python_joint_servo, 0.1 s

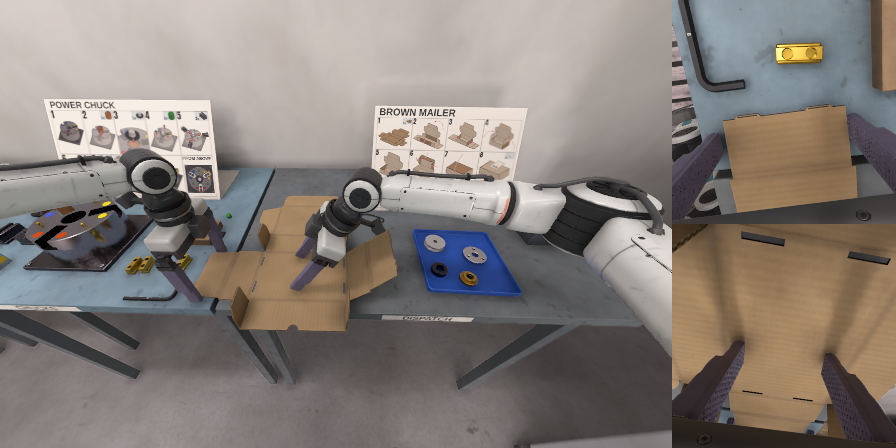R joints 82 25 -91 94 91 -57 -18, 471 48 19, 5 51 -86, -100 9 0, 80. L joints 101 46 -112 93 98 -77 -51, 489 262 14, -2 1 -100, 99 -11 -2, 128. Torso joints 340. Base. Head -5 43. Camera 151 -8 455, 73 -7 -68, -9 -100 0
right.servo_j([1.426, 0.442, -1.584, 1.648, 1.595, -0.990, -0.318])
right.gripper.move(0.080)
left.servo_j([1.763, 0.806, -1.948, 1.628, 1.708, -1.351, -0.898])
left.gripper.move(0.128)
torso.move(0.340)
base.move(0.000, 0.000, 0.000)
head.move(-0.092, 0.752)

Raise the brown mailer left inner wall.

right.servo_j([1.416, 0.434, -1.597, 1.639, 1.579, -0.984, -0.314])
left.servo_j([1.760, 0.816, -1.951, 1.648, 1.688, -1.331, -0.885])
left.gripper.move(0.124)
